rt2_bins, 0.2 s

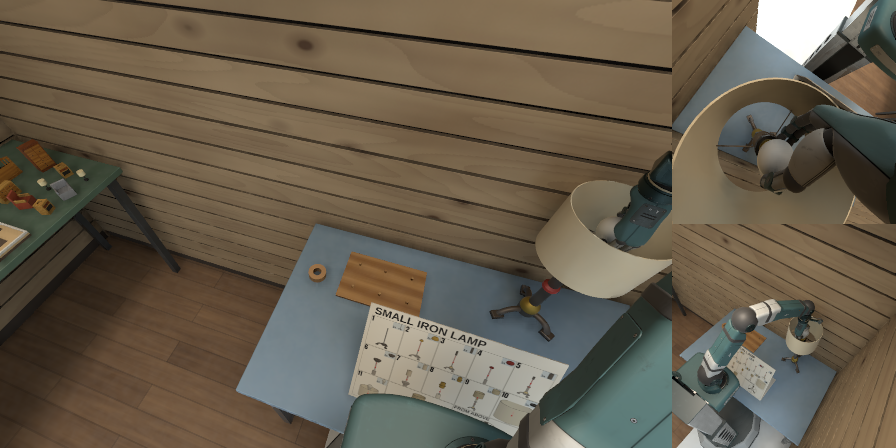R 582 -227 1171, 58 -14 -80, -78 19 -60, 50, tips 15 10 124, 24 75 125, 7 75 125. Base. Camera 13 197 1692, 60 20 -78, 32 -95 0

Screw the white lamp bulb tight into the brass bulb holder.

0 128 128 128 128 128 128 161 128 123 129 128 130 129 128 130 129 128 128 128
